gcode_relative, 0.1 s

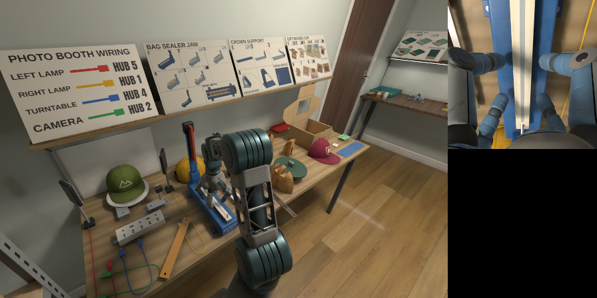R 399 -351 94, 3 -1 -100, 89 46 2, 67, tips 0 -43 157, 43 0 157, 0 43 157, -43 0 157. Base. Head -52 33. Camera -5 92 750, 51 -66 -55, -79 -61 0

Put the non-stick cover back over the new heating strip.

G91 G1 X-0.5 Y8.1 Z5.8 A0.2 B0.1 C-3.2 S67.4
